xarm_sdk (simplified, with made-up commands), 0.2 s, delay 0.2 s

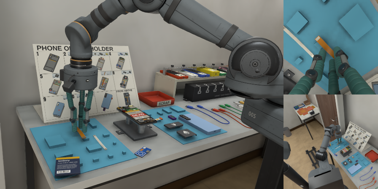R 570 -302 34, -1 0 -100, 96 26 -1, 20. Base. Camera 647 439 390, -34 -89 -30, -94 32 10
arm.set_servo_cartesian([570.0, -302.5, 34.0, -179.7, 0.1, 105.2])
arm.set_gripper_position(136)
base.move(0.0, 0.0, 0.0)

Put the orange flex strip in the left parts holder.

arm.set_servo_cartesian([593.0, -300.8, 25.9, -180.4, 0.4, 105.2])
arm.set_gripper_position(82)
base.move(0.2, 0.0, 0.0)
